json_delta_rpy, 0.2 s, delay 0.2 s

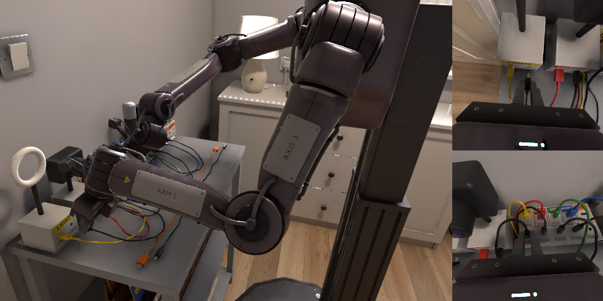R 621 84 79, 70 -1 -71, -1 -100 0, 11. L 569 259 48, 43 0 -90, -1 -100 0, 11. Base. Camera 125 759 567, 19 -87 -45, -97 -24 5

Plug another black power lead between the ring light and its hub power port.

{"right": {"position": {"x": -0.2, "y": -0.3, "z": 0.2}, "grip": 0.00}, "left": {"position": {"x": -0.3, "y": -0.1, "z": 0.5}, "grip": 0.00}}
